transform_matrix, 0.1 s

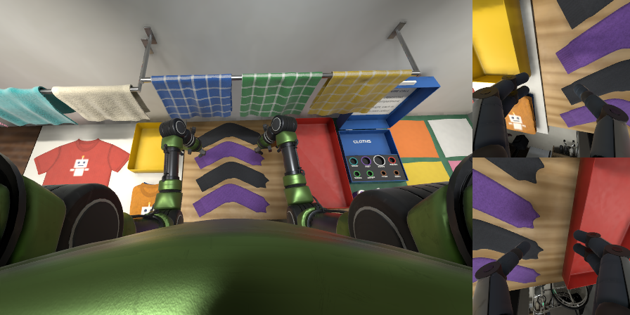R 456 -164 166, 4 -23 -97, 19 -95 24, 67, tips 0 -42 146, 12 42 147, -12 42 147. L 440 222 165, 4 23 -97, -14 -96 -24, 70, tips 0 45 146, 12 -42 147, -12 -42 147. Base. Head 0 69. Camera 90 0 1015, 36 0 -93, 0 -100 0
right matrix: 0.981 0.188 0.044 0.456 0.193 -0.954 -0.231 -0.164 -0.001 0.235 -0.972 0.166; gripper: 0.067; thumb: 0.000 -0.042 0.146; index: 0.012 0.042 0.147; middle: -0.012 0.042 0.147
left matrix: 0.990 -0.135 0.038 0.440 -0.140 -0.962 0.233 0.222 0.005 -0.236 -0.972 0.165; gripper: 0.070; thumb: 0.000 0.045 0.146; index: 0.012 -0.042 0.147; middle: -0.012 -0.042 0.147
base: 0.000 0.000 0.000
head: 0.001 1.199

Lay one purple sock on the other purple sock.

right matrix: 0.999 0.033 0.020 0.463 0.036 -0.984 -0.176 -0.150 0.014 0.177 -0.984 0.140; gripper: 0.059; thumb: 0.000 -0.037 0.146; index: 0.012 0.039 0.147; middle: -0.012 0.039 0.147
left matrix: 1.000 0.029 0.011 0.446 0.027 -0.984 0.178 0.214 0.016 -0.177 -0.984 0.140; gripper: 0.062; thumb: 0.000 0.040 0.146; index: 0.012 -0.038 0.147; middle: -0.012 -0.038 0.147
head: 0.002 1.197
